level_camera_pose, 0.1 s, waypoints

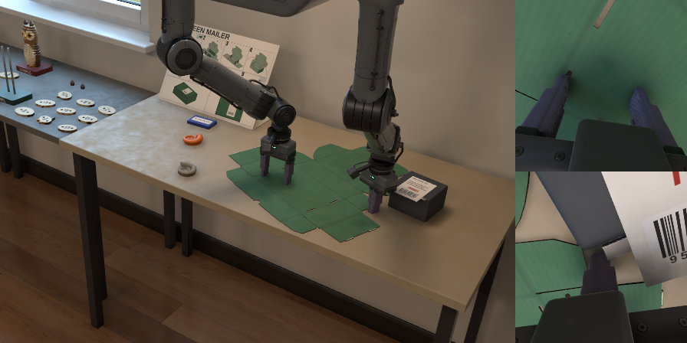R 370 960 1496, -1 100 0, 57 1 -82, 0. L 101 957 1647, 0 100 0, 83 0 -55, 70. Base. Camera 973, 2 50 87, 100 -5 0
R592740624499600500557501418000 L525739662500600500583500445070 B500500500

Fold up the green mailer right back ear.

R590740627499600500557501418000 L525741662500600500583500445070
